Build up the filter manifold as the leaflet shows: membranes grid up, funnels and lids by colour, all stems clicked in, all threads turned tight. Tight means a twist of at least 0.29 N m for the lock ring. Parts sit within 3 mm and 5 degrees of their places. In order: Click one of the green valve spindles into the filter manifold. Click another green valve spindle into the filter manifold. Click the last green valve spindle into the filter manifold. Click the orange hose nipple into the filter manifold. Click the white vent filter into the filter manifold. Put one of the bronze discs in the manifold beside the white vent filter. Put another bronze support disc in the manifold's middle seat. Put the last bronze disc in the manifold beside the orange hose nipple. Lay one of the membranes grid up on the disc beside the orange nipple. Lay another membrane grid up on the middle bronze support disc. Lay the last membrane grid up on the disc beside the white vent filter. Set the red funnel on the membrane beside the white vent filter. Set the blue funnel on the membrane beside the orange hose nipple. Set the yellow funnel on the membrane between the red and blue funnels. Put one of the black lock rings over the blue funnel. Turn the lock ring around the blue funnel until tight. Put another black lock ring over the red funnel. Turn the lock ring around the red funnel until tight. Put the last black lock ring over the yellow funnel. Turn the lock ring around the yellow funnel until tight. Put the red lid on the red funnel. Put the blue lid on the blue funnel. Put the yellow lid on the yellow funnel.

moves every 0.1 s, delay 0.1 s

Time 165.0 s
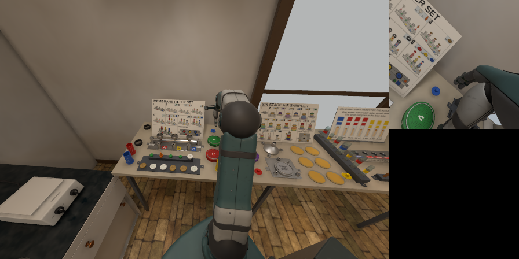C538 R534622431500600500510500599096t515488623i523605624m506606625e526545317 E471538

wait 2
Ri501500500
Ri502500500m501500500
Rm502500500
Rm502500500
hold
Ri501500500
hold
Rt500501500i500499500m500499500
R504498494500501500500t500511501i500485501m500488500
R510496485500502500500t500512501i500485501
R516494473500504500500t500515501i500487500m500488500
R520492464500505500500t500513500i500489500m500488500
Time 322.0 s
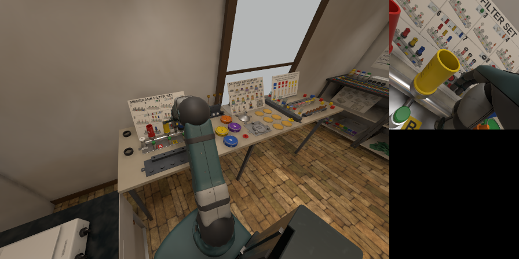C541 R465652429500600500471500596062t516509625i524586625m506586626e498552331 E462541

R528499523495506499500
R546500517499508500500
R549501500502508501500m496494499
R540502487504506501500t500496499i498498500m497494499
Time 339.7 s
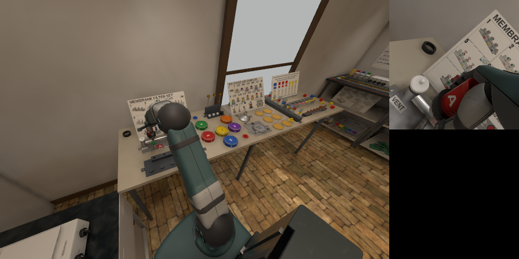C541 R424651418498600504447495585064t515507625i524586625m506586626e483556329 E462541

R486498495500498500500
R473502493496495497500t500503500
R467502500496495497500t501505500
R474500494496496498500t501507500
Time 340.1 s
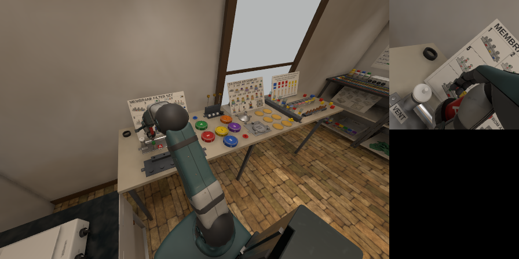C541 R417651418497600505444494583068t515503624i524586625m506586626e482557329 E462541

R486498473496496498500t500508500
R505497462497497498500t500503500
R523500468498500499500t500499500
R525503490497502498500
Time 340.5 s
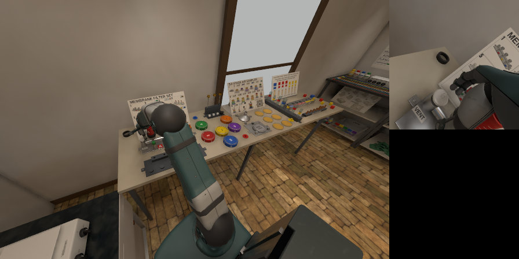C541 R415650407500600500440500580061t515509624i524586625m506586626e480555326 E462541

R512501515496503497500
R511500530496505497500
R530500534497508498500
R543501522500508500500m498497499
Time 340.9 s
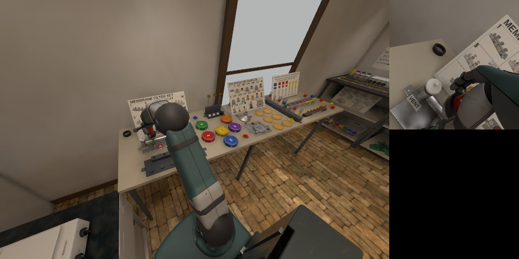C541 R422650413503600496445505584065t515508624i524586625m508590626e483555326 E462541

R542502502503506502500i499498500m498493499
R530501501506505503500i498491501m499497500
R514498519509504505500i499487501m500500501
R492497532509501505500i500491500
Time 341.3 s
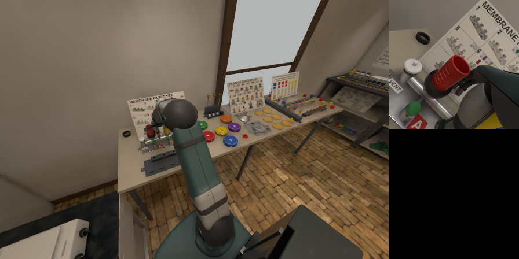C541 R435650417499600502453498588063t515508624i524587625m506585625e488552327 E462541

R472500527508498504500i500499500
R469501508506496503500i500502500
R481500485503496501500i500503500
R486500475499496499500
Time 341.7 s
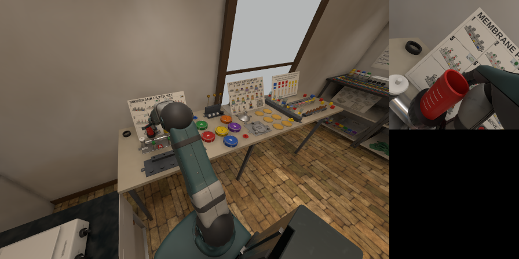C541 R426650425494599511451487586064t510507624i524585625m506586626e485557330 E462541

R478502477495495497500t506502501
R470503488494495496500t507503501
R467502500495496497500t507505501
R474500494496496498500t505507500
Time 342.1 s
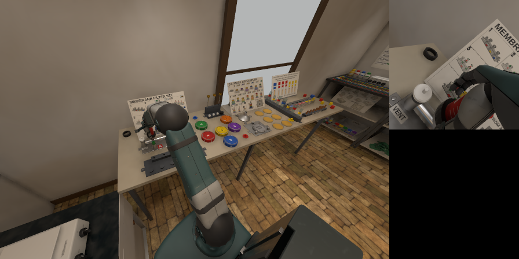C541 R417651418497600505444494583068t515503624i524586625m506586626e481557329 E462541

R487498473496496498500t502508500
R506497462497497498500t499502500
R523500468498500499500t497499500
R525503490497503498500
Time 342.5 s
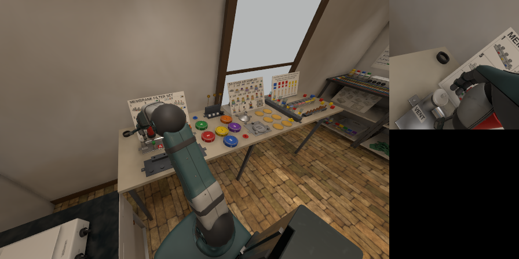C541 R415650407500600500440500580061t518509624i524586625m506586626e480555326 E462541

R513501515496503497500
R512500529496504497500m500500499
R530501534497508498500m498499499
R543501522500509500500m498496499
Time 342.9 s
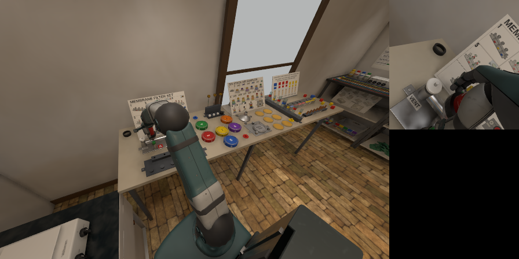C541 R422651413503600496445505583065t516508624i524586625m508591625e483555326 E462541

R542501502503506502500m498493499
R530501491504504502500i499492501m500497500
R515501492i500488501m500500501
R503501496i501488501
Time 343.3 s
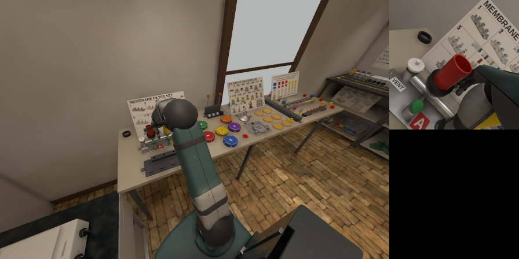C541 R436651414500600499452501588065t515508624i523592625m506585625e488552326 E462541

Ri501490500
hold
R498500500i502494500
R497499515504500502500
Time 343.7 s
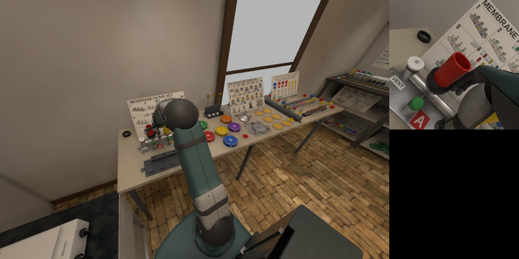C541 R436651414500600499453501588062t515508624i522584625m506586626e489551325 E462541

R494497531508501504500i502497500
R481498531509499505500i501502500
R469500521507497504500i500505500
R474500499504496502500
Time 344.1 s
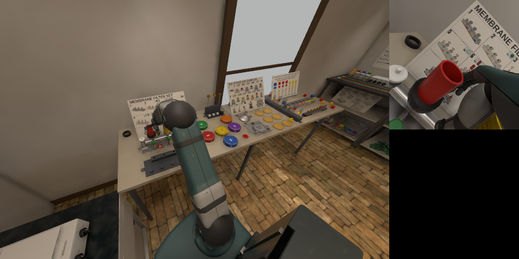C541 R430651425495599509453490588060t515508624i524581625m506586626e487555329 E462541

R485500480502496501500
R484501475498495499500i499502500
R474503480494495496500t506501501
R469503493494495496500t507503501
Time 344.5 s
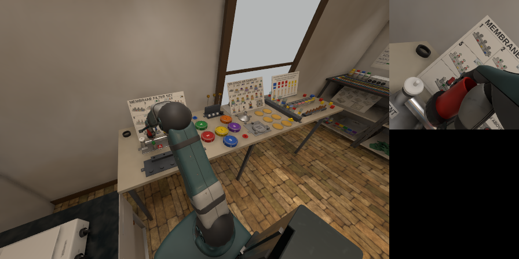C541 R422651419495600509447490584066t511504624i524585625m506586626e484555329 E462541

R469501501495496497500t506506501
R479499486496496498500
R492498466497496498500t501507500
R513498463498498499500t498501500
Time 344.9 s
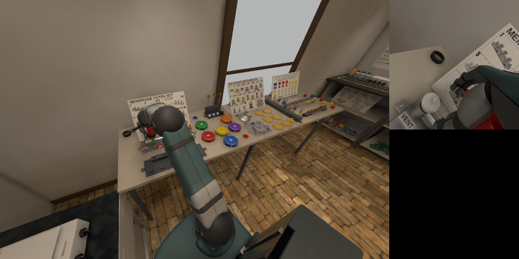C541 R412651413499600501441499581063t518508625i523586625m506586626e479559329 E462541

R527502475498502499500
R522503501497503498500t497498500
R510500522495504497500
R518500532496506497500
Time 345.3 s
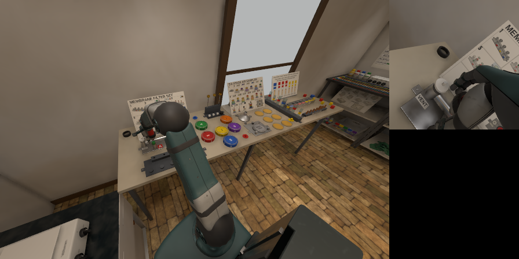C541 R419651407502600498442502582063t515508625i523586625m508587626e482553324 E462541

R537500531498508499500
R544501514502508501500m498494499
R539502498504506503500i499494500m499493499
R524500507507504504500i499490501m500498500
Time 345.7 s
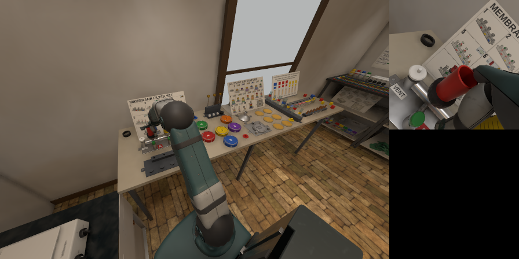C541 R432651416501600497451503587067t515508625i524594625m506586625e486555327 E462541

R507497526510503505500i500488500
R484499531509499504500i500495500m500501500
R468501522507496503500i500501500
R472500500505496502500
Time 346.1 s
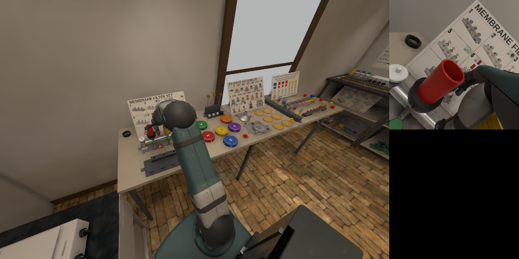C541 R430651425495599509452490587061t515508625i523583625m506585625e487555329 E462541

R484500480502496501500
R483502475497495498500t505501500
R478504484494495495500t508503500
R474504496494496496500t508505500
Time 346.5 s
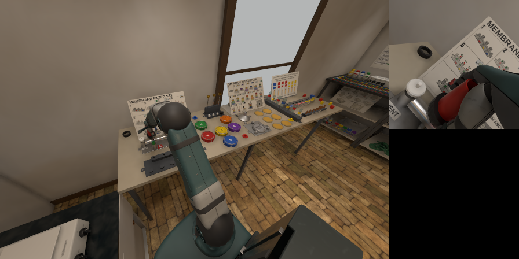C541 R421651418495600508446490584067t511503624i523585625m506586625e483556329 E462541

R472502502495496497500t506507500
R480499486496496498500t504508500
R494497466497496498500t500505500
R514497463498498499500t498500500
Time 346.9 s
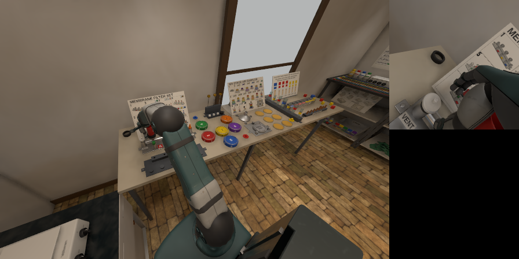C541 R412652413499600501441499581061t519509624i523586625m506586625e479559329 E462541

R527501476498501499500t497498500
R522502501497504498500
R511500521495504497500
R519500531496506497500
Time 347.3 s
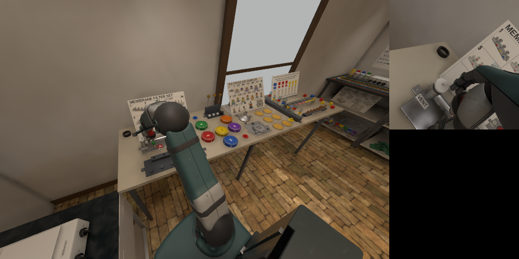C541 R419651407501600498443502582063t516508624i523586625m508587625e482553324 E462541

R536500531498508499500
R532500519499506500500m497493500
Ri499494500m498492500
Ri499492500m500498500
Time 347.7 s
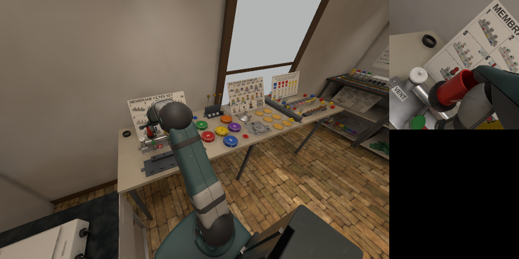C541 R429651417503600495449506586066t516508624i524592625m506586625e484556329 E462541

Ri499491500m501500500
R504501499500500500500i499490500m501501500
R513502494502501501500i499489500
R522502490505503503500i499489501
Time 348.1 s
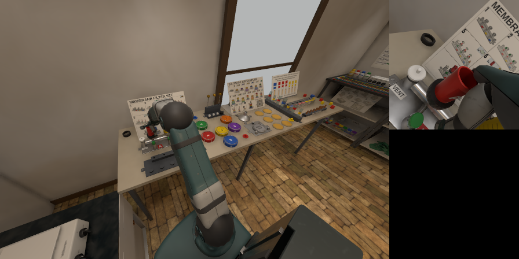C541 R430651417503600496450505586065t516508624i524591625m506585625e485556329 E462541

R519500504507503504500i500487501
R505498524510502505500i500487501
R483499531509500505500i501497500
R469501522507497504500i500505500
